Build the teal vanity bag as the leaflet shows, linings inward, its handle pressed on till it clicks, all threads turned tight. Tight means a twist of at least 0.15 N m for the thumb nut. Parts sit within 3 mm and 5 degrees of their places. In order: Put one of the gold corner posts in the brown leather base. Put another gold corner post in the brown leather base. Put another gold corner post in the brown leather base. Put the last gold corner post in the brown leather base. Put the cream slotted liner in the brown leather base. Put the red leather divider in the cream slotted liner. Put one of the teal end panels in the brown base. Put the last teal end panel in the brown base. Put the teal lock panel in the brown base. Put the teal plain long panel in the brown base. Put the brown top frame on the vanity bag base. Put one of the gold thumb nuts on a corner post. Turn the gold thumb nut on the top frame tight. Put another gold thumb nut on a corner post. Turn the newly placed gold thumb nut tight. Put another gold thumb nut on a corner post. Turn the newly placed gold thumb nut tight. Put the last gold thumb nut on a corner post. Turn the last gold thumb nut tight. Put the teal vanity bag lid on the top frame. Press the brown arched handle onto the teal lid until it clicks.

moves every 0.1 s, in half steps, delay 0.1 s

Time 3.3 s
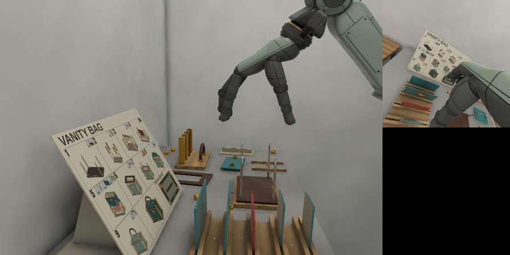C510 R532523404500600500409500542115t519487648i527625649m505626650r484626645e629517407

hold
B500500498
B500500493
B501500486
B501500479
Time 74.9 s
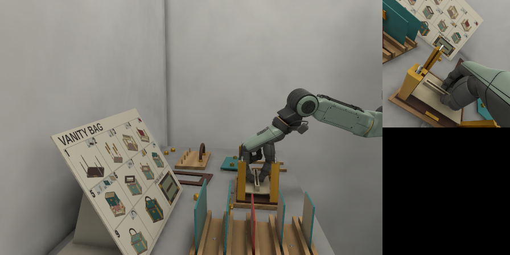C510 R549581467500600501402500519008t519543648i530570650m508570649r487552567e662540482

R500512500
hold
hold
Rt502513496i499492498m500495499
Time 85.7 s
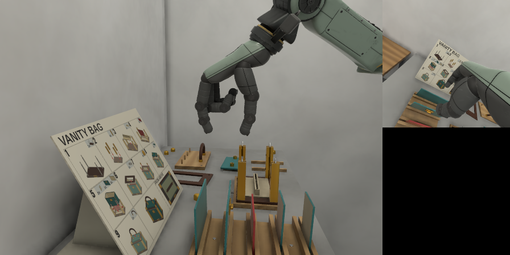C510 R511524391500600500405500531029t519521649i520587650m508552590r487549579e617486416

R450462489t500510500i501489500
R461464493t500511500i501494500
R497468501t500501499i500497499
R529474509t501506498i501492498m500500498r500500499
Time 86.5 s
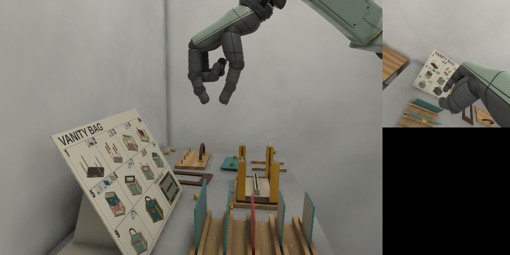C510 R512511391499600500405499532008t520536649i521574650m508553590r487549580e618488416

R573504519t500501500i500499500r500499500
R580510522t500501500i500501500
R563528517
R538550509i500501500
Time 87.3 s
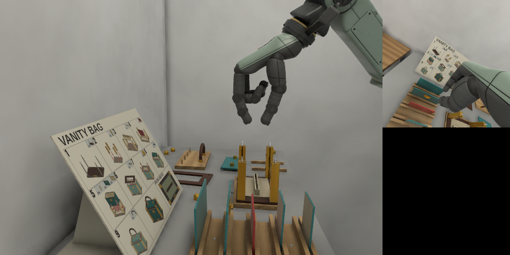C510 R531526397500600500405500532006t520538649i521573650m508552590r487548580e632509421

R502572501
R502572501
R502572501
R500572500
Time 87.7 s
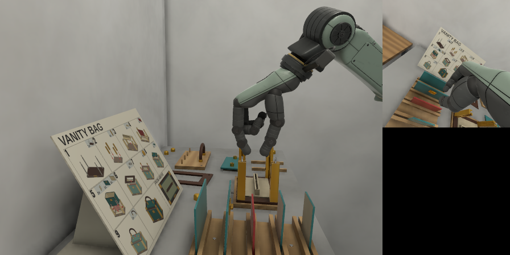C510 R531543397500600500405500532006t520538649i521573650m508552590r487548580e637513423

R500570500
R500564500
R500548500
R500530500
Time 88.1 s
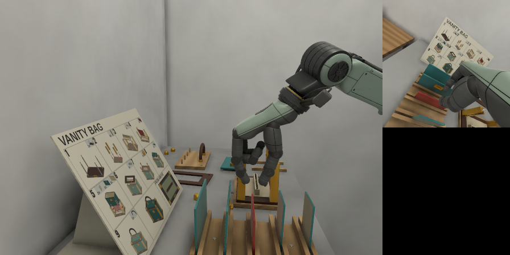C510 R531558397500600500405500532006t520538649i521573650m508552590r487548580e639516424

R500514500
R502504501
hold
hold
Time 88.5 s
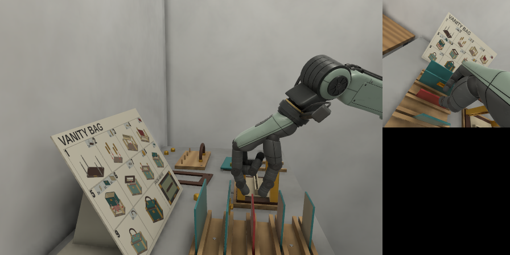C510 R531560397500600500405500532006t520538649i521573650m508552590r487548580e640516424

hold
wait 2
R500514500
R500528500
R500534500
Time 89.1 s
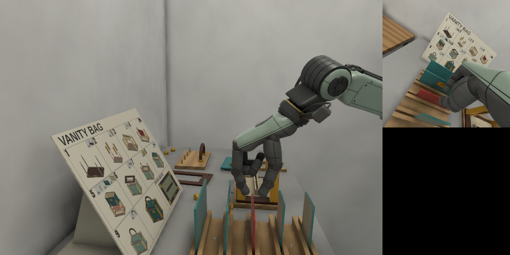C510 R531562397499600500405500532006t520538649i521573650m508552590r487548580e640516424

R499532502
R499532502
R502530501500500500500
R502520501
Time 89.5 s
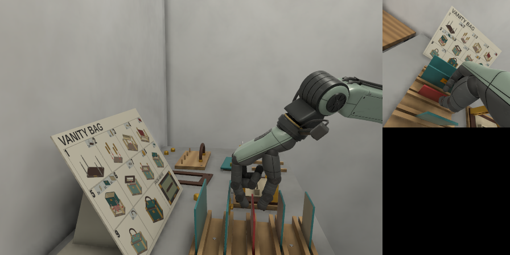C510 R531569397500600500405500532006t520538649i521573650m508552590r487548580e640517425

hold
hold
hold
Rt500504500i500498500
Rt499505500i500496500
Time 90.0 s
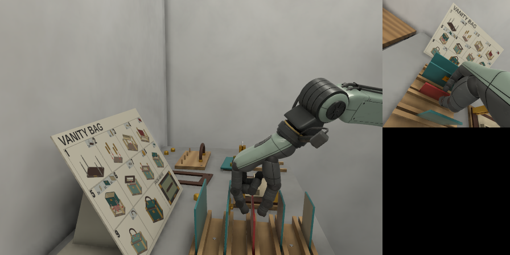C510 R531571397500600500405500531006t520538649i521573650m508552590r487548580e640517425

Rt499505500
Rt500505500i501496500
Rt500505500i500496500
Rt500505500i500496500
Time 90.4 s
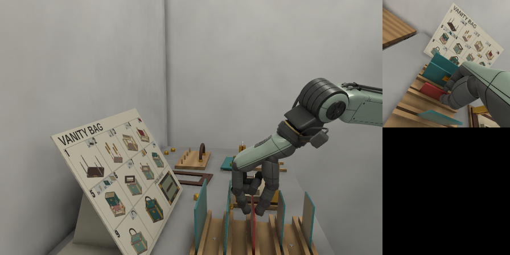C510 R531571397500600500405500531000t520545649i522568650m508552590r487548580e641517425

Rt500505500i500496500
Rt500502499i500498499
Rt501507497i501492497m500500497r500501498
Rt501513495i502487495m500499496r500500496
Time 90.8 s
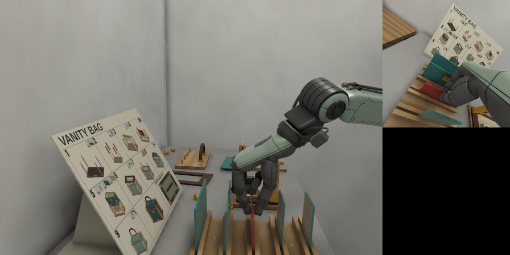C510 R531571397500600500405500531000t519547649i522567650m508552590r487548580e641517425

R500492500t502515495i503486495
R500480500m500500496r500500496
R501464503m500500496r500500496
R503444508m500500496
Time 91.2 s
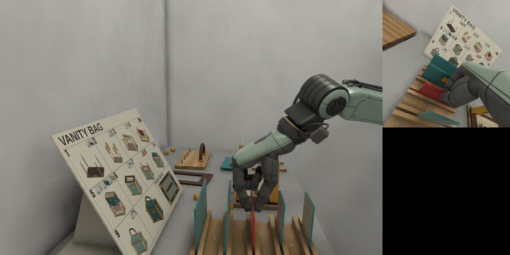C510 R531567397500600500405500531000t520548648i523566650m508552584r487548574e641517425

R508438530t501513495m500500496r500501497
R516442565502500501500m500500496r500501497
R523448591
R525452596501500503500m500501497r500501497
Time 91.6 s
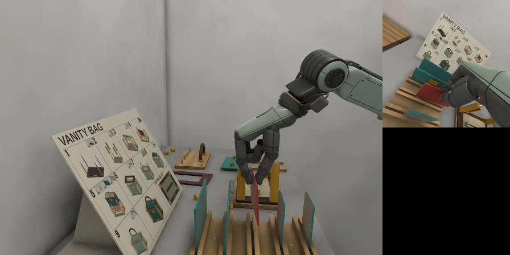C510 R533556407499600501405498531000t520549648i523566650m508552579r487549571e642519428

R525460601
R527470601502500501500
R526480603502500501500m500501498r500502498
R526492605501500503500
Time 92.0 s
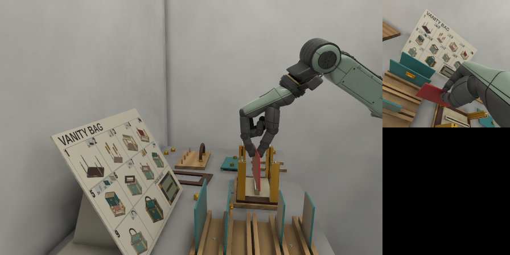C510 R540547432496600501405496531000t520549648i523566650m508553577r487551568e649526440

R525504605
R528516604502502501500
R526524603503502504500
R525532601
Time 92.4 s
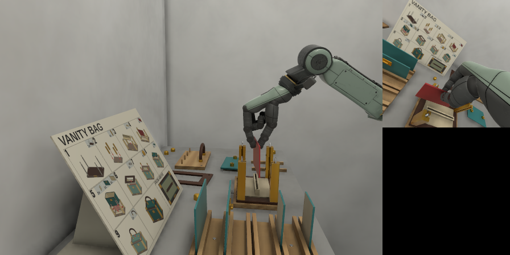C510 R545549452495600502405494532000t520549648i523566650m508554576r487552567e655529447

R520540578
R511548543502500501500
R504542515t503513496i501486495
R501518503
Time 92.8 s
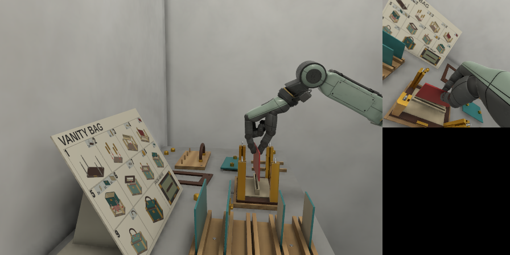C510 R549558467493600502405493532000t520549648i523566650m508554576r487552567e662533453

hold
hold
hold
hold
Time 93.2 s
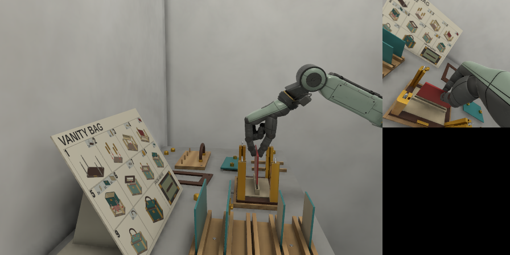C510 R549560467493600503405493532000t520548648i522566650m508554576r487552567e663533453

hold
hold
R502508501498502499500
R503514504
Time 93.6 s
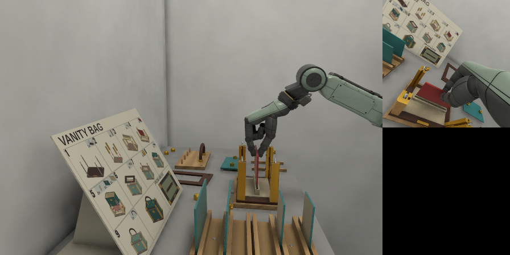C510 R549560467493600503405493532000t520548648i522566650m508554576r487552567e663533453

R503514504497502501500
R500512500
R500510500500500500500
R500510500
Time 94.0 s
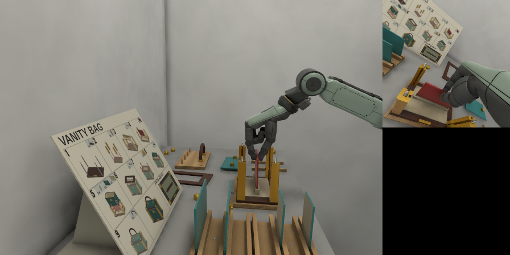C510 R549563467493600501406493533000t520548648i522566650m508554576r487552567e665534453

R500510500
R500512500
R500512500
R500510500
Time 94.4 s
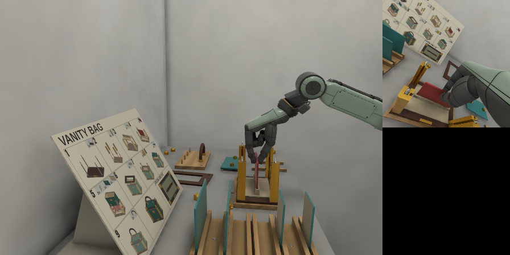C510 R549566467494600501406493533000t520548648i522566650m508554576r487552567e665534453

R500510500
R500510500
hold
hold
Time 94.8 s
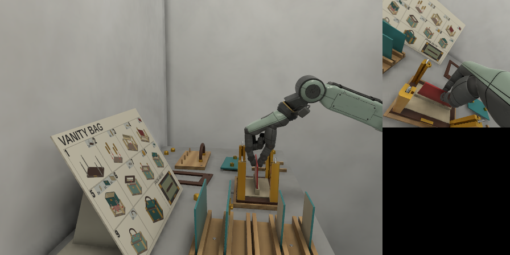C510 R549568467493600501406493533000t520548648i522566650m508554576r487552567e666534453

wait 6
Rt501507498i501493498
Rt500499500i500499500
Ri500501500
hold
Rt501500500i500501500
Rt501499500i500501500
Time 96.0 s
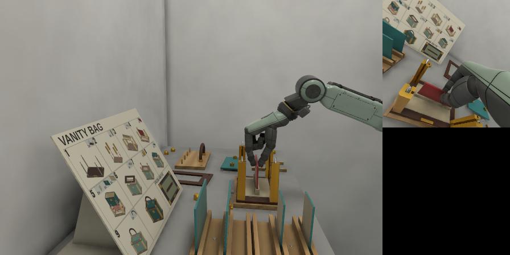C510 R549568467493600501406493533000t519546649i522567650m508554576r487552567e666534453

Rt500495500i499505500m500500501r500500501
Rt500491499i499508499m500500502r500498505
Rt500493500i499506500m500499509r500498506
Rt500497500m500499506r500499506
Rm500499509r500499507
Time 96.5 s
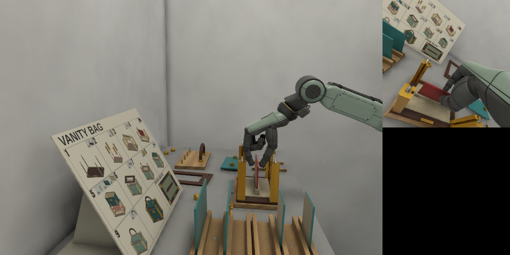C510 R549568467493600501406493533006t520538648i521575650m508553581r487550572e666534453

Ri500499500m500500506r500499506
R500494500m500500506
R500484500r500499502
R500466500
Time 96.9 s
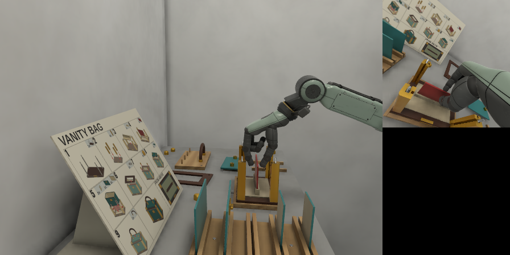C510 R549567467493600501406493533005t520539649i521574650m508552589r487549579e665534453

R498448499
R498438499
R500436500
R500452500
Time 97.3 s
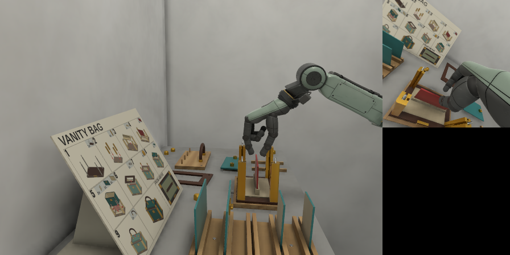C510 R549555467493600501406493533005t520539649i521574650m508552589r487548579e662532453

R500478500
R500496500
hold
hold
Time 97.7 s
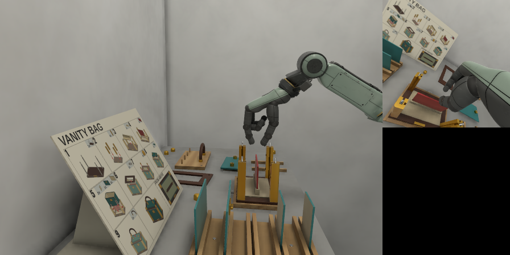C510 R549550467493600501406493533005t520539649i521574650m508552589r487548579e660532453

R500498500
R500486500e500486500
R500470500e500468500
R500456500e500458500
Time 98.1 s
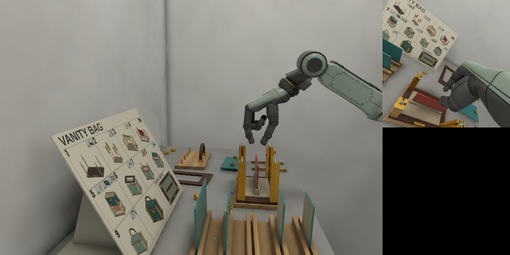C510 R549549467493600501406493533005t520539649i521574650m508552589r487548579e660531453

R502448501e496456500
R502450501e496458500
R500460500e498460499
R498464499e500460500
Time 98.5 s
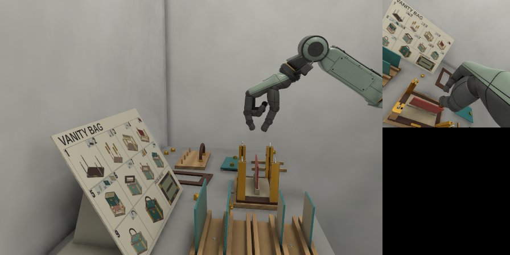C510 R549537467493600501406493533005t520539649i521574650m508552589r487548579e660519454

R500462500e500460500
R500460500e500460500
R500460500e500460500
R500462500e500460500
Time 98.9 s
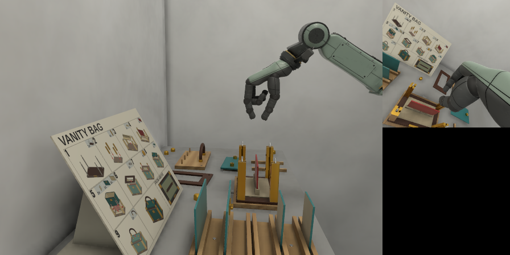C510 R549529467493600501406493533005t520539649i521574650m508552589r487548579e660510454

R500474500e504462500
R500490500
hold
hold
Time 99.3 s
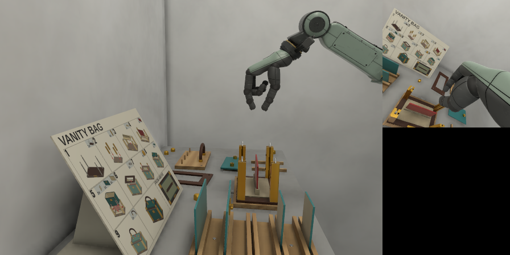C510 R549524467493600501406493533005t520539649i521574650m508552589r487548579e660505453

hold
hold
hold
Rt499494502i500508502m500500505
Rt499479503i501524503m499503523
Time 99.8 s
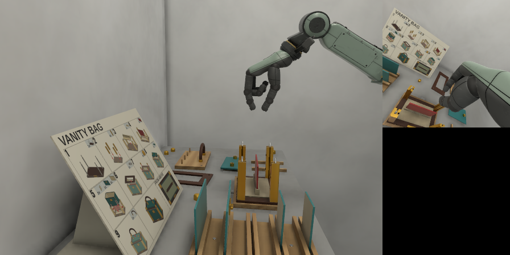C510 R549524467493600501406493533005t520539649i521574650m508552590r487548579e660505453

Rt499462502i504538502m498528549
Rt501457497i507540497m500563552
Rt501468496i507528496m501562534
Ri506514496m502546510
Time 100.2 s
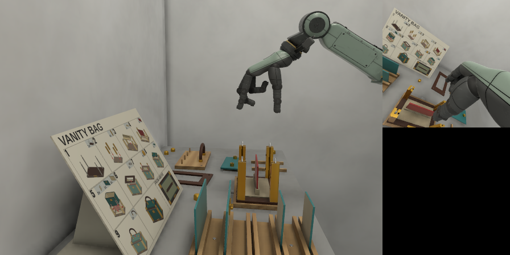C510 R549524467493600501406493533099t520493649i527619651m507606649r487548579e660505453

Rm501520501
hold
Rt500505501i501496501m500498500
R501504489t500509501i500492501m500493499
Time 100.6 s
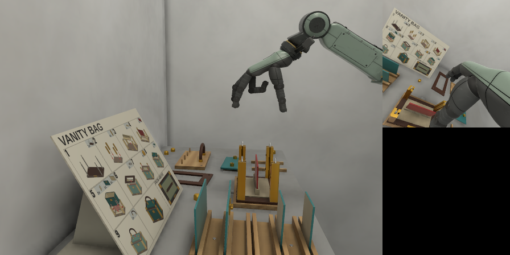C510 R549524467493600501406493533115t520487648i531625649m508625650r487548579e660505453

R499512473498500499500t500511501i500489501m500490500
R496524447496498498500t500511500i500489500m500489500
R495534422496496500500t500511500i500490500m500489500
R495540407496496500500t500511500i500490500m500489500
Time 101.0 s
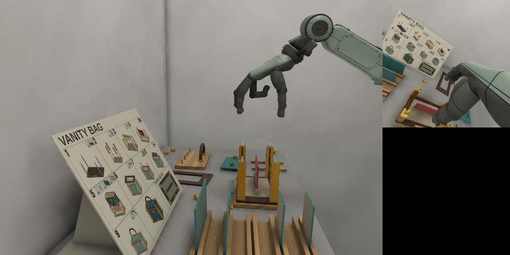C510 R548528458494600499405495532092t520501649i531612650m508613650r487548579e661506452

R495542403496496500500t500511500i500489500m500489500
R494542400493494501500t500511500i500489500m500489500
R493542402493494501500t500510500i500489500m500489500
R493542402494496499500t500509500i500489500m500489500
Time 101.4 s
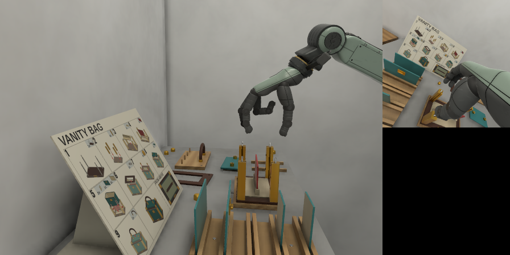C510 R547539434494600495404496528061t520516649i531597650m508597650r487548579e663506444

R494542400494496499500t500509500i500489500m500489500
R493542402493496501500t500509500i500489500m500489500
R495542403493494501500t500509500i500489500m500489500
R496542405t500510500i500490500m500489500
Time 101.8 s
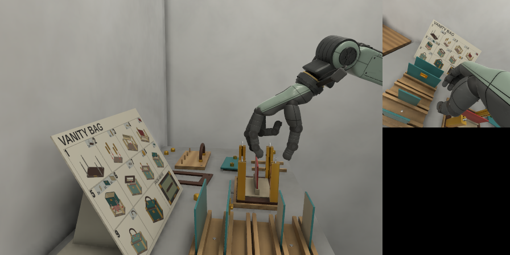C510 R546547414495599491403497526040t520525649i531584650m508585650r487548579e661505439

R494538411496496500500t500510500i500495500m500495500
R496530429493496501500t500504500i500496500m500496500
R497520454t500504500
R499508479t500502499i500497499m500497499
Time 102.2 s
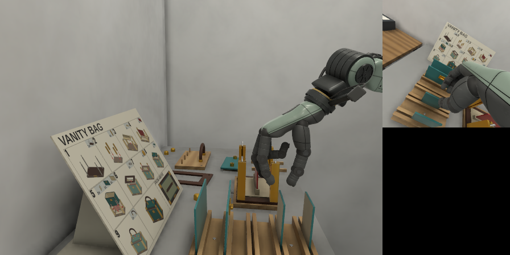C510 R545556395495599487403498523022t520535649i531576650m508576650r487548579e658503432

R500500496t500502500i500500499m501500500
Ri500501500
Rt499500500
Ri500500501
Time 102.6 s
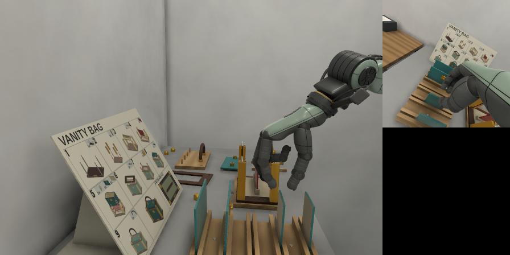C510 R545556394495599487403498523020t520537649i531576650m509576650r487548579e658503432

hold
hold
R500514500
R500528500500498500500
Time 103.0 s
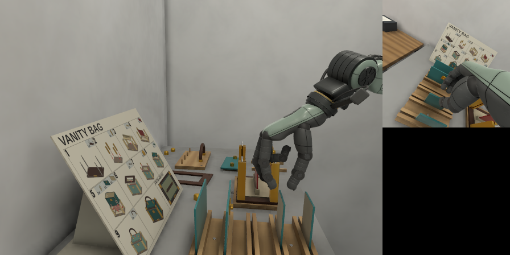C510 R545557394495599487403498523020t519537649i531576650m509576650r487548579e658503432

R500532500
R500530500
R502530501
R502528501
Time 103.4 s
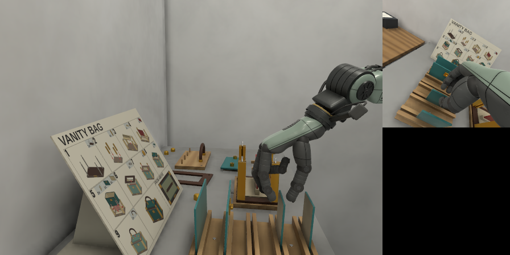C510 R545564394495599487403498522020t519537649i531576650m509576650r487548579e657503432

R500518500
hold
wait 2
Rt500503500i500496500m500496500
Rt500505500i500494500m500495500
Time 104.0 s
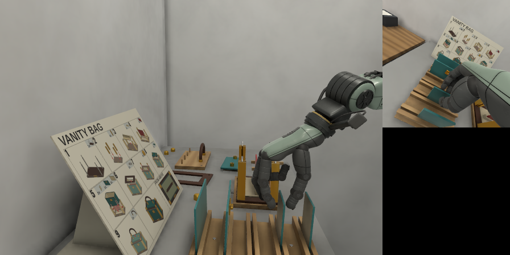C510 R545566394495599487403498522020t519537649i531575650m509576650r487548579e657502432

Ri500494500m500495500
Rt500504500i500494500m500495500
Rt500504500i500494500m500495500
Rt500504500i500494500m500494500
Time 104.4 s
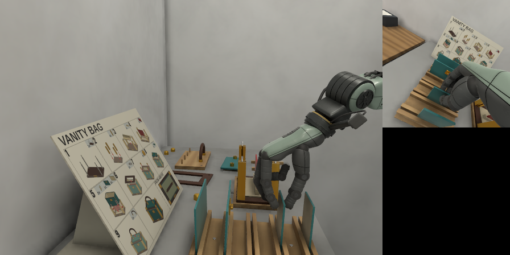C510 R545566394495599487403498522007t519542649i531568650m509569650r487548579e657502432

Rt500504500i500495499m499494500
Rt500502500
Rt501506498i499496498m499498498r500500499
Rt501513495i498494497m500496496r500500497
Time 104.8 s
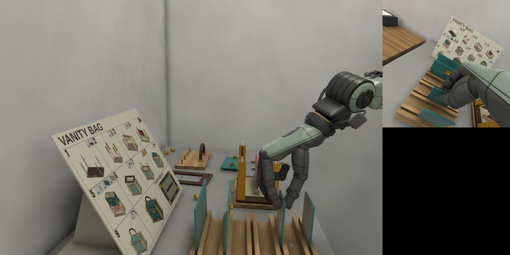C510 R545566394495599487403498522001t519544649i531564650m508565651r487548579e657502432

Rt502519493i498492497m500493496r500500496
Rt502517494
R502494501r500500497
R502482501m499493496r500500497
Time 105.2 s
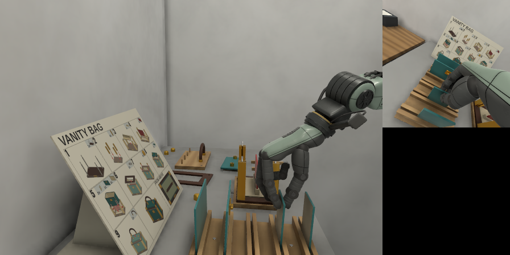C510 R545566394495599487403498522000t519546648i531563650m509565649r487548576e657502432

R499466502i498492497r500500497
R499448502r500501497
R501448512500510500500r500501497
R501460527503524499500
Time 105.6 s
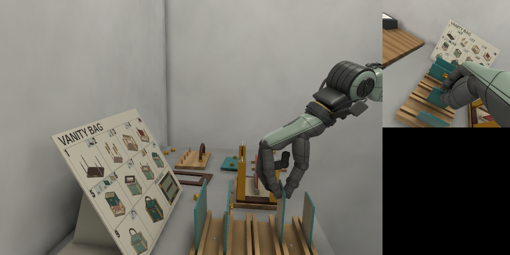C510 R545559395495599487403498522000t519546648i531563650m508564649r487548572e658503432

R501472536503534499500m499493497r500501497
R499474539501536498500
R501478540501536498500
R499476539503538499500r500502499
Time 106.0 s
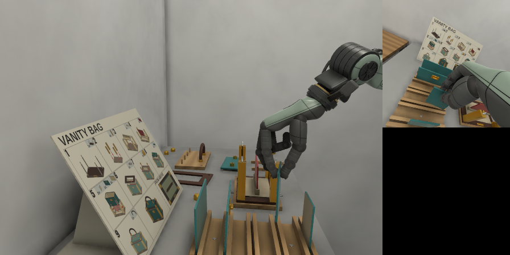C510 R545552402492599489410498544000t519546648i531563650m508565649r487550569e658503432

R499474539504538497500
R499474539504536497500
R499476539503536499500
R501476540503538499500
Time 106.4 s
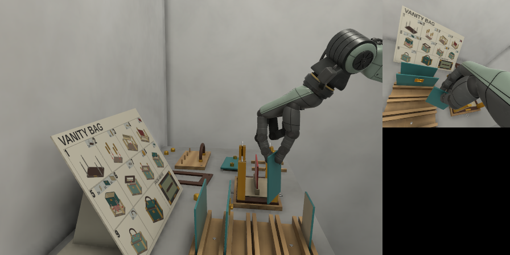C510 R545546412491599493428498570000t519546648i531563650m508564649r487552568e653500430

R499474539503538499500
R499474539503536499500
R499476539503536499500
R501476540502538501500
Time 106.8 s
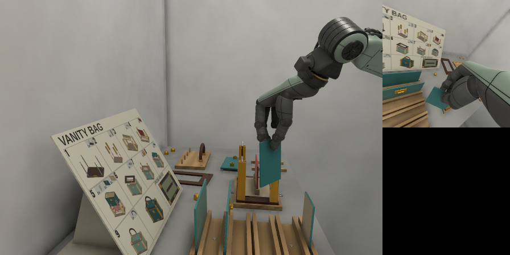C510 R545540421489599497451497587000t519546648i531563650m508564649r487552568e648497429

R501474540502536501500
R501476540502536501500
R500476538499536502500
R500476538499536502500
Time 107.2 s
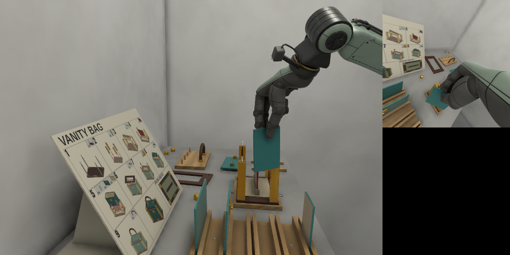C510 R545535429488599500474496597000t519546648i531563650m508564649r487552568e644494429

R499474539502536501500
R501474540502536501500
R501476540501536503500
R500478538501536503500
